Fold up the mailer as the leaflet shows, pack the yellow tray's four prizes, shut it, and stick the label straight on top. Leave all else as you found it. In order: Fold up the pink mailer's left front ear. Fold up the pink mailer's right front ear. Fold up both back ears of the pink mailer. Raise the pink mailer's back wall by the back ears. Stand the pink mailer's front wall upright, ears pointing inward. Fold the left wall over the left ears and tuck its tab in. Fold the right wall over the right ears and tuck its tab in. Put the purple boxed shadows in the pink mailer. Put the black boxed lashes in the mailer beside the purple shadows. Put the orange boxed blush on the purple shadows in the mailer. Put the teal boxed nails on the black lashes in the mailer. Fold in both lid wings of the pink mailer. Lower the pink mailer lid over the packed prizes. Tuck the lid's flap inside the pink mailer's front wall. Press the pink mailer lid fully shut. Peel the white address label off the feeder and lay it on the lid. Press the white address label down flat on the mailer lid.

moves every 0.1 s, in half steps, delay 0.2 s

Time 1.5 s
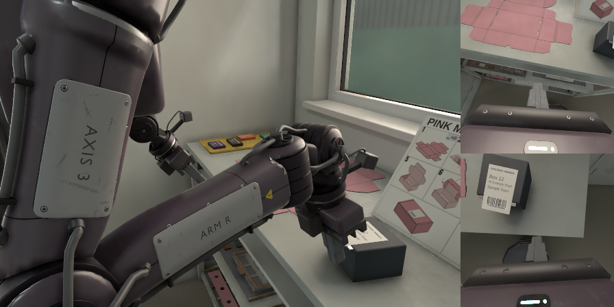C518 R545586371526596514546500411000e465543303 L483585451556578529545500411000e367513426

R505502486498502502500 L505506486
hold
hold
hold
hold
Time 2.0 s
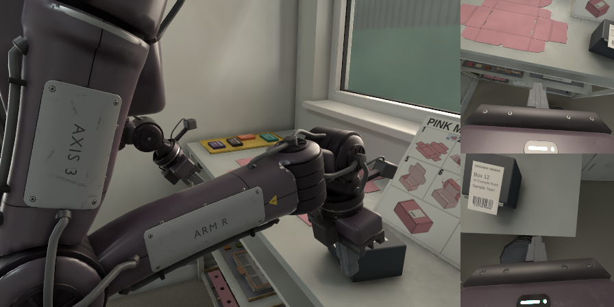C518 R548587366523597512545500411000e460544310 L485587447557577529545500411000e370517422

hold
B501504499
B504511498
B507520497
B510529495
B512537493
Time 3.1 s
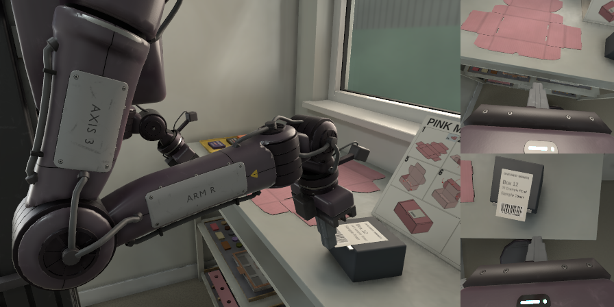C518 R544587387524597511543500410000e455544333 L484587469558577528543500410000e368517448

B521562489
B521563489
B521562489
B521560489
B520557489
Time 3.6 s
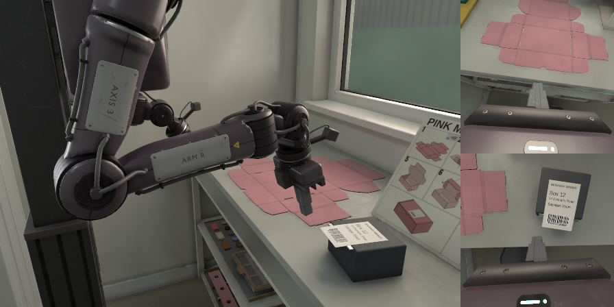C518 R540587418524597510539500408000e449544368 L484587503559577525539500408000e367517486

B518553490
B516547491
B514541493
B512534494
B509526495
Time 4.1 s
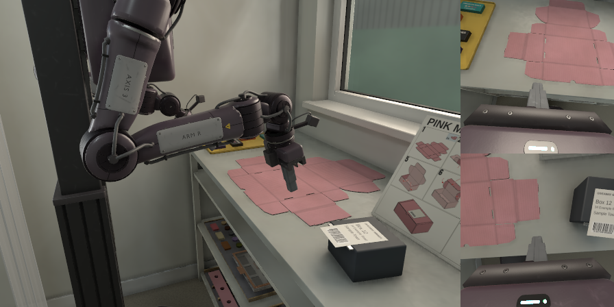C518 R538587447524597509535500406000e445544399 L485587533560577522535500406000e367517521

B506518497
B503509499
hold
hold
hold
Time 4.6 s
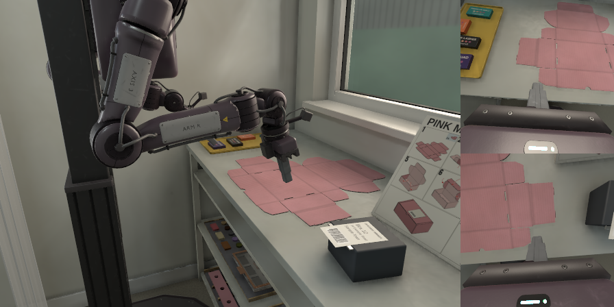C518 R537587459525597508534500406000e443544413 L485587546560577522534500406000e368517535

hold
hold
hold
hold
hold
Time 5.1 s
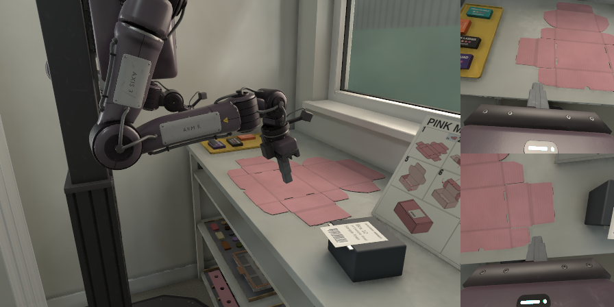C518 R537587458525597509534500406000e444544412 L485587545560577522534500406000e368517535

hold
R498504498 L498504498
R498516500e500516500 L498516500e500516500
R498528500e500532500 L500528500e500530500
R500528500e500534500 L500528500e500534500
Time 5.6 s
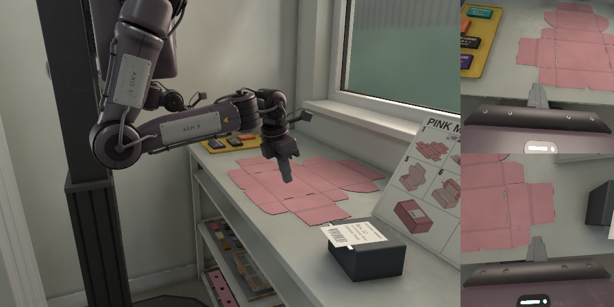C518 R537587458525597509534500406000e444544412 L485587545560577522534500406000e368517535

R500516500e500522502 L500516500e500520500
hold
L498500498
hold
hold
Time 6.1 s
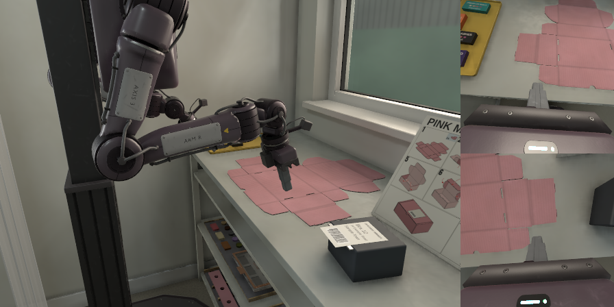C518 R537593458525597509534500406000e444550413 L486593546560577522534500406000e368523535

hold
R496516502 L518516509495500514500
R494534504 L535534518491500528500
R496544506 L549544526486500535500
R496548508 L551548528486498537500
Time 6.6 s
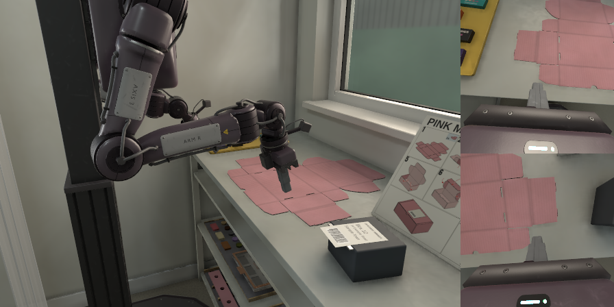C518 R537595458525597509534500406000e444549412 L488595547555581520534500406000e370526535

R494548508500498500500 L549544528486498537500
R492544506 L543540522486500535500
R494538504 L523536511491500522500
R496534500 L506534502
R496528502 L496530498
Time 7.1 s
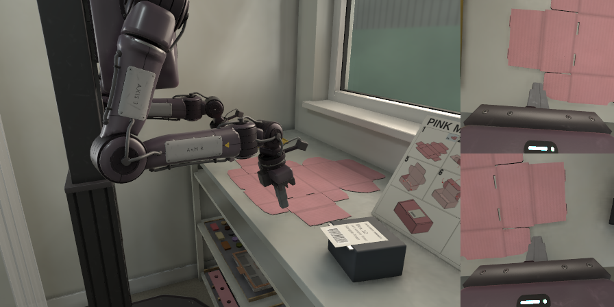C518 R535608460524597509534500406000e446549407 L501608554525596509534500406000e397548529

R496522502 L496522498
R498514502 L500514498
R500508504 L502508496
R498502510 L502502490
R495504516 L503502484
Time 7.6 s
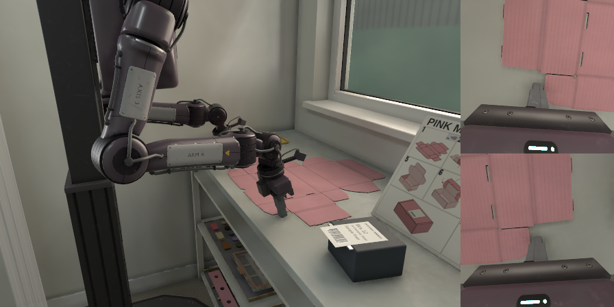C518 R535614461524597509534500406000e447549406 L501614553524597509535500406000e400549530

R493504514 L503498488
L502494492
L502488494
L502482492
L502478490
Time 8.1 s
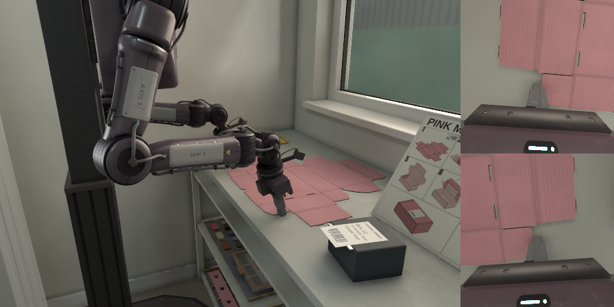C518 R535614462525597508534499406000e449549405 L502614552524597509535500406000e400549532

L503472486
L505466478
L510462468
L516462455
L521470441
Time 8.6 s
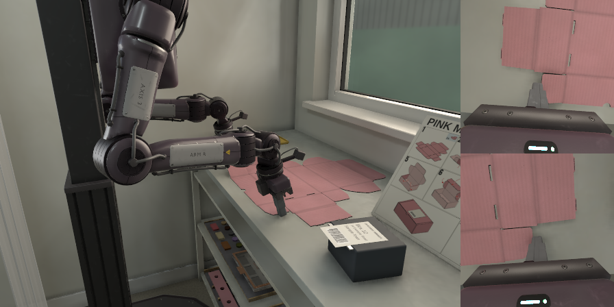C518 R535614462525597508534499406000e449549405 L503606549524597510535501406000e400549534

L525490429
L525508431
L519520441
L514532453
L510538464
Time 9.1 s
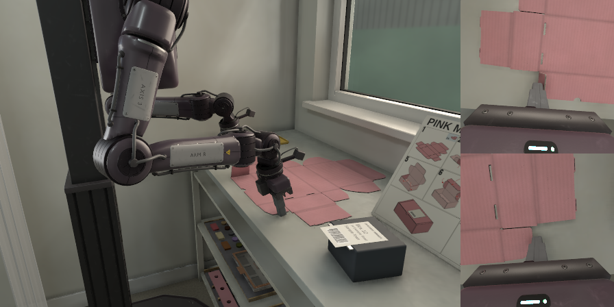C518 R535614462525597508534499406000e449549405 L509603534524597509535500406000e406550546

L507536474
R496504506 L505534486
R496502508 L500528492
R496502510 L500520498500500500500
R495502512 L498518498
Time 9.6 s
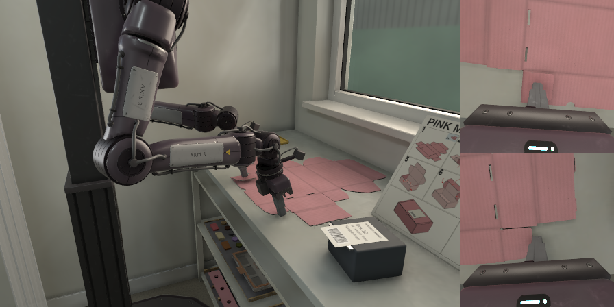C518 R535614462525597508534499406000e449549405 L511612526524597509535500406000e412551548

R493500512
R493494514
R493488514
R493484514
R493478518
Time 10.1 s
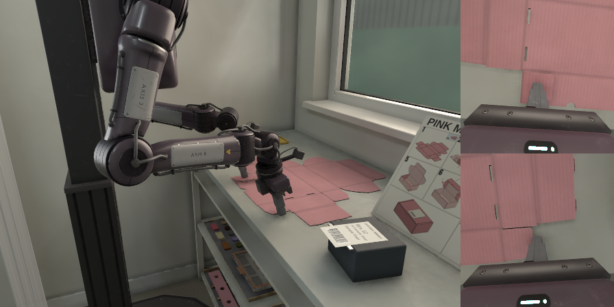C518 R535614462525597508534499406000e450549404 L511612526525596510535500406000e412551548

R491472522
R489466529
R484462539
R479464553
R477472563
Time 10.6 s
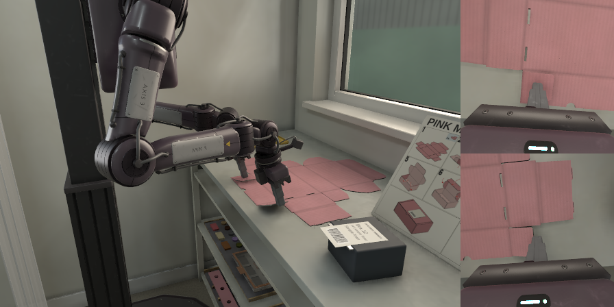C518 R534606465525596507534498406000e451549403 L511612526525596510535500406000e413551548

R481484557
R479502555 L498518500
R482520551
R484532545
R486538535 L498516500
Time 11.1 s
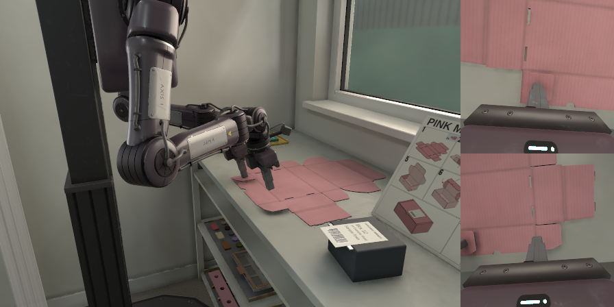C518 R528603480525597509534500406000e462550402 L511612526525596509535500406000e412551548

R491538526 L498514500
R495534514 L498512500
R494528506 L498510498
R490516498 L490510496
R482504491 L482510491
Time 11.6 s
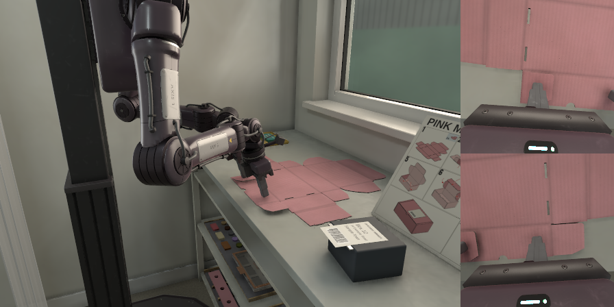C518 R525613488525597509534500406000e468551405 L511612526524597509535500406000e412551548

R473502485 L469510484
R465502482 L461510480
R469502484 L463510482
R475502489 L471510489
L480510493
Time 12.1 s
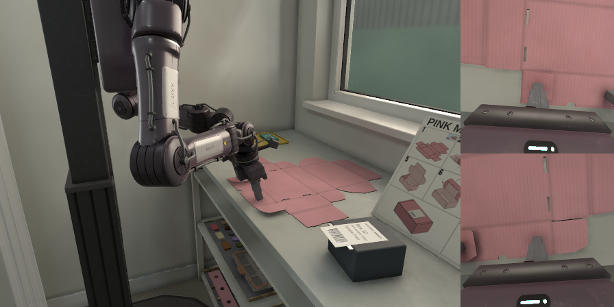C518 R520613485525596509534500406000e467550400 L507612523526596509535500406000e410550551

R494502498
hold
hold
R498472498 L492482502
R502442496 L494450506
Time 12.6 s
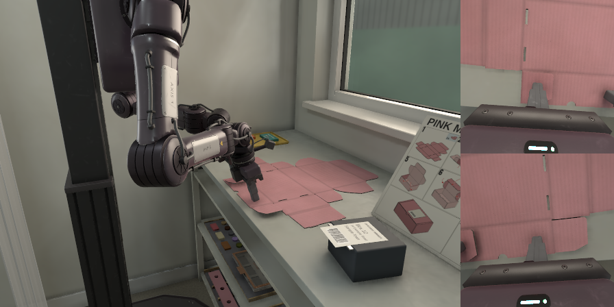C518 R518613484525596509534500406000e467549398 L505612522526596509535500406000e409549553

R520422493 L509424518
R541420490 L522420533
R563436487 L540436550
R581458484 L551456565
R591482482 L557482571
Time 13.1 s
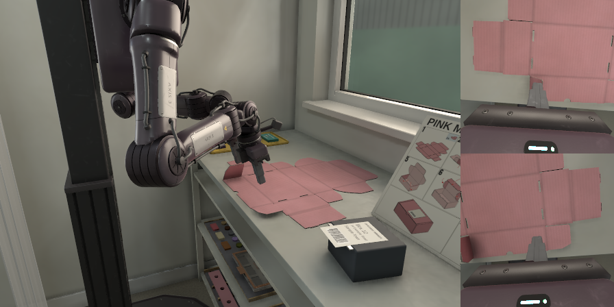C518 R524597482524597509535500406000e466549398 L507597528525597509535500406000e409549553

R595500485 L561500573
R593516484 L563514573
R593524484 L563522571
R593526484 L561526571
R591524486 L559526569
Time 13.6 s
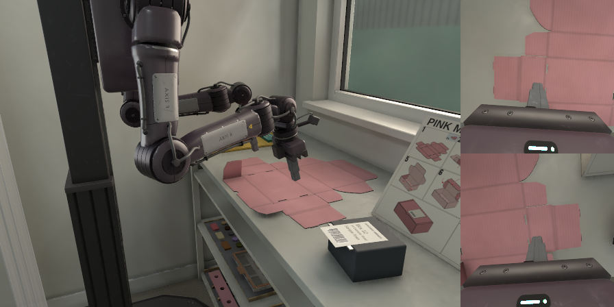C518 R549596478524597509535500406000e465554416 L524595548524597509535500406000e420554538

R581520488 L553522563
R569518489 L545518554
R555514491 L536514542
R540510492 L527510531
R522504495 L513504517
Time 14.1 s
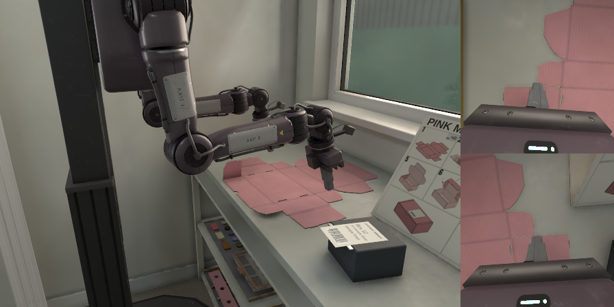C518 R572602475524597509534500406000e476554429 L539602565524597509535500406000e437554536

hold
hold
hold
L498498500
hold
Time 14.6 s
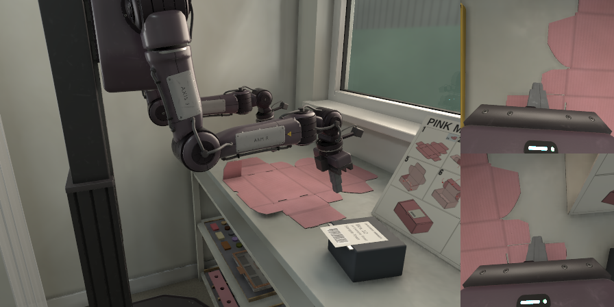C518 R576603474524597509535500406000e480553431 L542603568524597509535500406000e441553537

hold
L498498500
hold
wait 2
R480496491 L494472496
R461494484 L489446487
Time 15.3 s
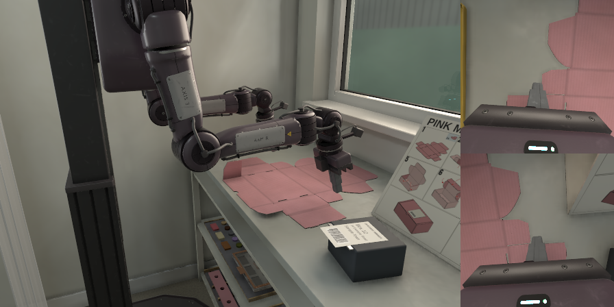C518 R576603474524597509534500406000e480553431 L542603568524597509535500406000e441553537

R445492477500498500500 L470446465
R437490475 L451462442
R435490475 L443480429500498500500
R437490477500498500500 L442492425
R437492477 L442498425
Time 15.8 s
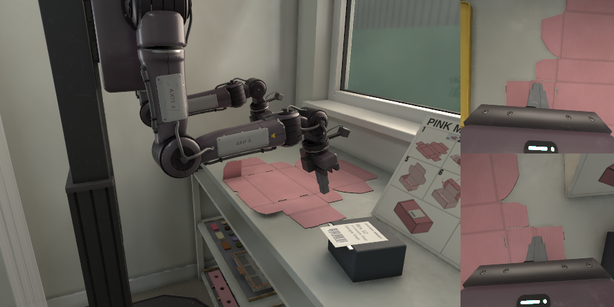C518 R564601469524597509535500406000e470555426 L534592559525596509535500406000e435554537

R437492477 L442500425500498500500
R437492477 L442500423
R437490475500498500500 L442500423
R437494475 L442500425498498500500
R437498475 L443506427
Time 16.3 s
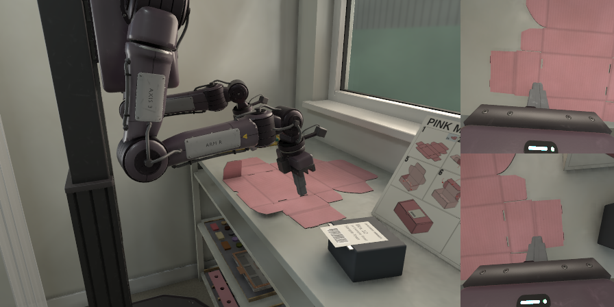C518 R547599463525596509536500407000e454553418 L519592538525596510537500407000e418553543

R443510479500498500500 L451528438500498502500
R453524484 L462550450
R471540489 L477564471
R486548495 L491568488
R496544498 L496558496
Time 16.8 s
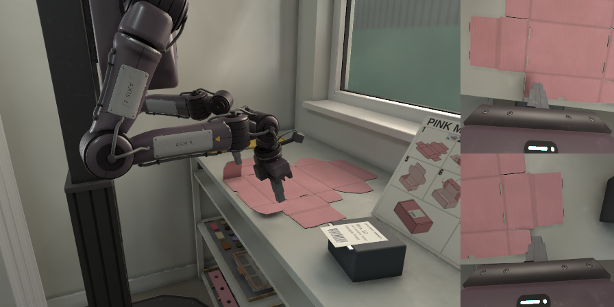C518 R532602457525596510538500407000e440547410 L506600521524597510538501408000e414549557

R500538500 L498542498
R498530502 L498530500
R496522502 L498522500
R498514502500500500500 L500516500
R498508502 L500510500
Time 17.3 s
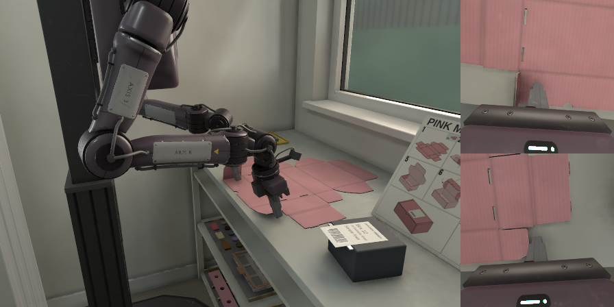C518 R531613457524597510538500407000e439547409 L505613521524597510538500408000e412549554

R496502506 L498510500
R493502512
R493502516
R493502516
R495498512
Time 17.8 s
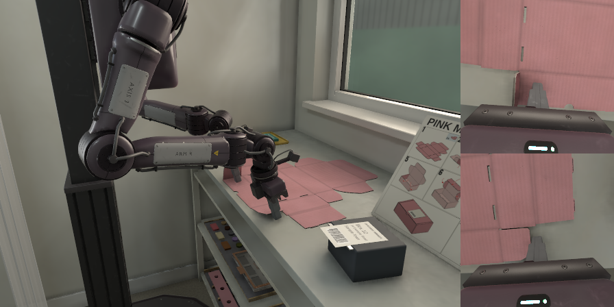C518 R531614458524597509538499407000e440547408 L505614521524597510538500408000e412550554

R495494512
R496488510
R496484510
R495478512
R493472516
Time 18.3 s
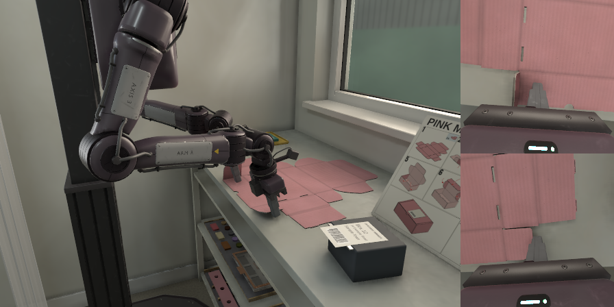C518 R530613460524597509538499407000e442547406 L505614521524597510538501408000e412550554

R491466524
R488462531
R484464543
R479470555
R475488561
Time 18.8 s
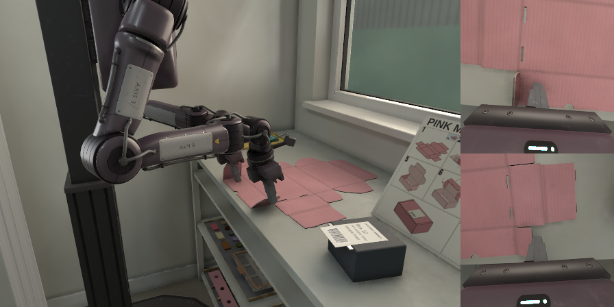C518 R528604464524597509538499407000e444547403 L505614521524597510538500408000e412550554

R475502559
R478520551
R480534543
R484538535
R489538525
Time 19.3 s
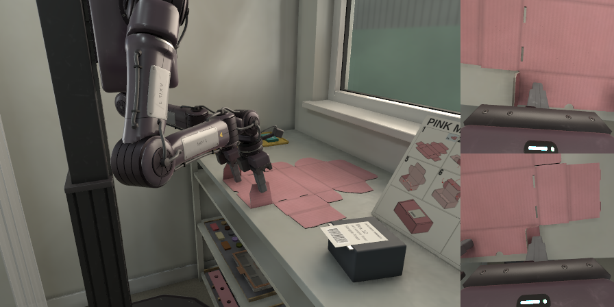C518 R522604479524597509538499407000e460549398 L505614521524597510538500408000e412550554

R491534516 L498508500
R496528508 L498506500
R498516502
R498506500 L500502500
R500480500 L500476500
